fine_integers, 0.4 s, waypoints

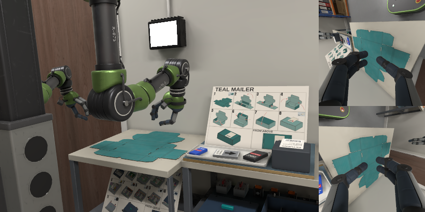R 425 -152 184, 10 71 -70, -10 71 70, 19, tips 0 -18 145, 12 18 147, -12 18 147. L 425 255 182, 10 -71 -70, 10 71 -70, 19, tips 0 19 145, 12 -17 146, -12 -17 146. Base. Camera -515 -710 418, 85 50 -16, 50 -87 -6
42524,-15175,18374,-746,27792,11511,1892,0,-1841,14511,1151,1760,14660,-1151,1761,14660,42510,25451,18215,811,27811,-11555,1894,0,1886,14549,1151,-1719,14620,-1152,-1719,14620,0,0,0

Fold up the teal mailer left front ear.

42527,-15241,12031,-744,27790,11508,1935,0,-1869,14519,1151,1816,14647,-1152,1816,14647,42496,25393,11916,810,27809,-11563,1945,0,1913,14557,1152,-1669,14561,-1151,-1669,14561,7,-4,0
